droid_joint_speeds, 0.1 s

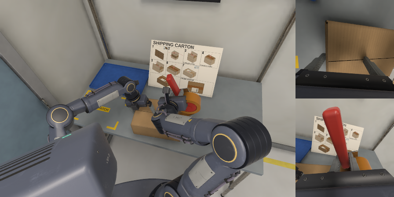R joints -22 5 -6 135 -115 56 107, 463 -278 1154, 81 -46 -37, -36 -88 30, 23. L joints -5 71 48 66 -51 71 34, 524 -104 964, -9 -24 -97, -35 -90 26, 110. Torso joints 570. Base. Camera -57 -132 1832, 61 -1 -79, -14 -98 -10

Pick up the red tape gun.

[-0.21, 0.38, 0.17, -0.21, 0.28, 0.36, -0.13, 1.00, 0.04, -0.04, 0.01, 0.08, 0.02, -0.05, 0.06, 0.00, 0.000, 0.000, 0.000, 0.00]
